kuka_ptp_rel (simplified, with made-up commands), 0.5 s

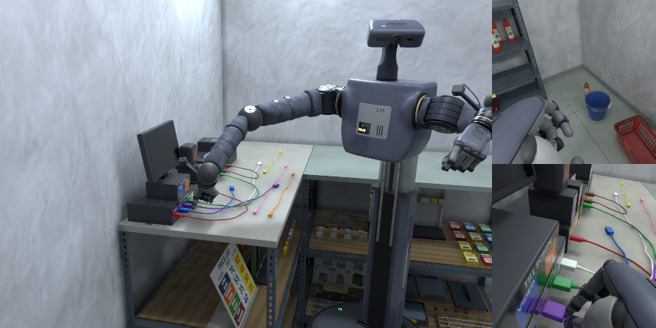R joints 81 28 -114 50 -104 102 8, 580 -427 40, 20 -44 -87, -90 -43 1, 0, tips 10 38 124, 16 52 126, 6 45 63, -10 43 56, -22 42 51. L joints 120 107 -96 133 -92 68 -121, 396 364 309, 17 -48 -86, -94 -34 0, 15, tips 17 -26 106, 17 -68 108, 7 -44 74, -10 -40 66, -21 -39 60. Torso joints 769. Base. Camera 1486 764 636, -67 -68 -29, -71 70 0

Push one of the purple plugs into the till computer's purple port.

R: PTP_REL {A1 -1.09, A2 -1.56, A3 -0.08, A4 -5.68, A5 -0.19, A6 -1.53, A7 -3.72}
R: GRIP(0.6)
R: SET_thumb({thumb_x -1.2, thumb_y -5.2, thumb_z 2.6})
R: SET_index({index_x -1.5, index_y 4.8, index_z 2.4})
